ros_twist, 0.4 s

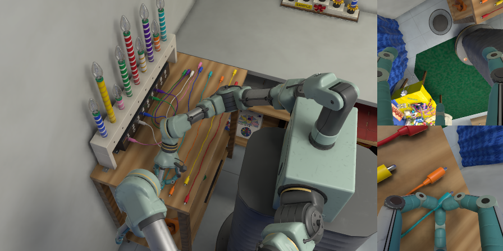R 495 34 6, 4 54 -84, 89 36 28, 9, tips 0 -13 133, 11 6 129, -11 6 132. L 400 332 363, 0 0 -100, 0 -100 0, 142, tips 0 82 147, 71 -41 147, -71 -41 147. Base. Camera 192 618 1303, 18 -55 -82, -96 -27 -3

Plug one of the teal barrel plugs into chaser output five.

right_twist: {linear: {x: 0.000, y: -0.009, z: 0.070}, angular: {x: 0.03, y: 0.01, z: -0.29}}
right_gripper: {position: 0.000}
right_thumb: {thumb_x: 0.000, thumb_y: 0.000, thumb_z: 0.000}
right_index: {index_x: 0.002, index_y: 0.001, index_z: 0.003}
right_middle: {middle_x: 0.000, middle_y: 0.000, middle_z: 0.000}
left_twist: {linear: {x: 0.000, y: 0.000, z: 0.000}, angular: {x: 0.00, y: 0.00, z: 0.00}}
left_gripper: {position: 0.142}
left_thumb: {thumb_x: 0.000, thumb_y: 0.000, thumb_z: 0.000}
left_index: {index_x: 0.000, index_y: 0.000, index_z: 0.000}
left_middle: {middle_x: 0.000, middle_y: 0.000, middle_z: 0.000}
cmd_vel: {linear: {x: 0.000, y: 0.000}, angular: {z: 0.000}}
